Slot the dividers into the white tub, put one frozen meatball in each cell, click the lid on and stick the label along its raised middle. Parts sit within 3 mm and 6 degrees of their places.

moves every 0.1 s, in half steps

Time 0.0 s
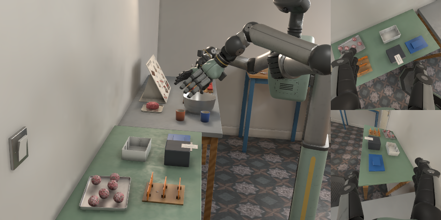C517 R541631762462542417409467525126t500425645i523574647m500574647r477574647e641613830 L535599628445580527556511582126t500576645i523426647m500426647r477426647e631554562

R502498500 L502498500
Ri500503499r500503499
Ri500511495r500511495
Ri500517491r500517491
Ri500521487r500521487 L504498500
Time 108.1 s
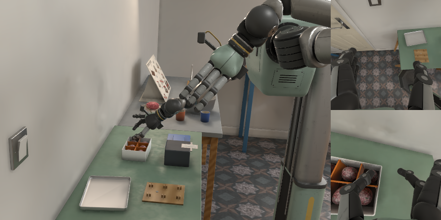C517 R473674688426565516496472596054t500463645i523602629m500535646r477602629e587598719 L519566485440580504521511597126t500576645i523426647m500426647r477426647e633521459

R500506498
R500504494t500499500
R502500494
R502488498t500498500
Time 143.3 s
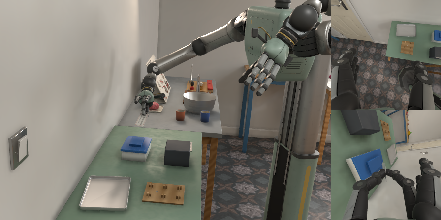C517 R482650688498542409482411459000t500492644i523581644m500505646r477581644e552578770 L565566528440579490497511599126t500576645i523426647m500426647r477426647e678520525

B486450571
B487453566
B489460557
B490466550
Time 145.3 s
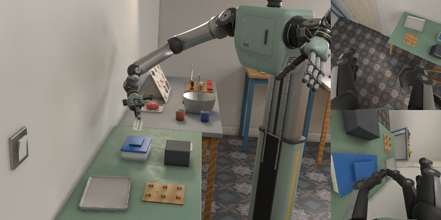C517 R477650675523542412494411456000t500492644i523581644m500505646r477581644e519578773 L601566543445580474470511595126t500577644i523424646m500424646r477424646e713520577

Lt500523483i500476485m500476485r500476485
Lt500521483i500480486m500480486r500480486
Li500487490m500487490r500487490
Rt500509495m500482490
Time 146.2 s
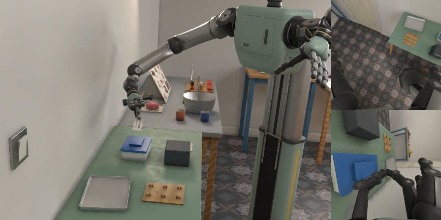C517 R477650675523542412494411456000t500492644i523579645m500505646r477579645e519578773 L600566544445580474470510595126t500602625i523398629m500398629r477398629e712520577

Ri500498501m500481490r500498501 L490502502506496504500
L484502501508494506500
L480502501510492508500
L474502503514490511500
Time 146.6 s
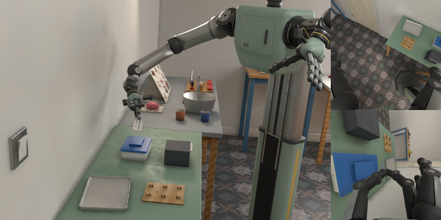C517 R477650675523542412494411456000t500492644i523578645m500505646r477578645e519578773 L596567544443578476465502594126t500602625i523398629m500398629r477398629e711521574

L468504505516488511500
L464506504517486513500
L460506504521484515500
L456506506525482515500
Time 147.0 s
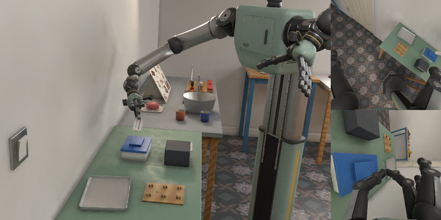C517 R477650675523542412494411456000t500492644i523578645m500505646r477578645e519578773 L587568545438576482455484588126t500602625i523398629m500398629r477398629e707524568

L450508508527480515500e469508465
L446510510531478517500
L443512514533478517500
L439514515537476518500
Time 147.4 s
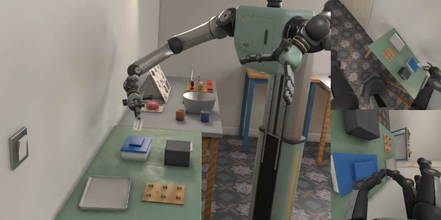C517 R477650675523542412494411456000t500492644i523578645m500505646r477578645e519578773 L575571547431572489445458572126t500602625i523398629m500398629r477398629e700526561

L435516517541474518500
L433516519545472516500
L431518523549472516500
L427520525553470516500
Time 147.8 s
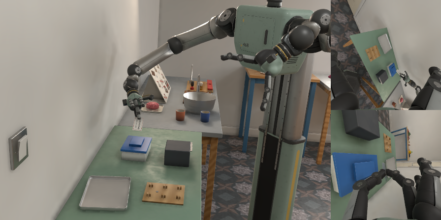C517 R477650675523542412494411456000t500492644i523578645m500505646r477578645e519578773 L559575552424565500440430539126t500602625i523398629m500398629r477398629e690533552

L429522529555468514500
L429524533560468513500
L428524535564466511500
L426528539568466509500
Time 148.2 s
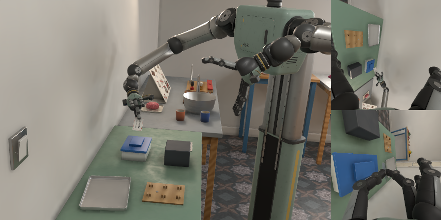C517 R477650675523542412494411456000t500492644i523578645m500505646r477578645e520578773 L542580559419557509442420487126t500602625i523398629m500398629r477398629e678542545

L426530543572464507500
L428534545574464505500
L428534549576464503500
L430536551580464501500
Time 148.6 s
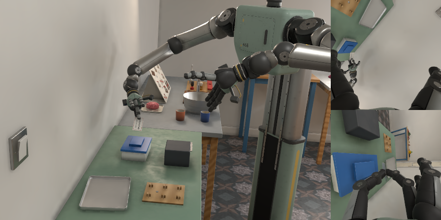C517 R477650675523542412494411456000t500492644i523578645m500505646r477578645e520578774 L528587568415549516452438438126t500602625i523398629m500398629r477398629e664554542

L434538555582464498500
L437540559582464496500
L439540561584464494500
L443542564586464492500e439568517
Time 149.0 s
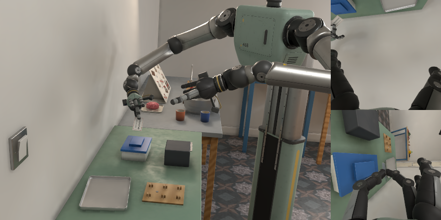C517 R477650675523542412494411456000t500492644i523578645m500505646r477578645e520578774 L513596581411541522473492404126t500602625i523398629m500398629r477398629e651569543

L445542570588464492500e439566523
L449540570587466490500e443568530
L453544572587466488500e444568536
L457544574589466486500e444566542
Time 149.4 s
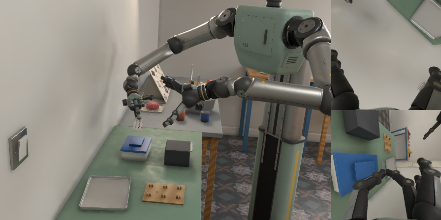C517 R477650675523542412494411456000t500492644i523578645m500505646r477578645e520578774 L500606598409534523504563423126t500602625i523398629m500398629r477398629e638584549

L461542570585466484500e450562546
L467542569583466482500e454558548
L471540567583466482500e456554548
L476540557577464481500e462548546
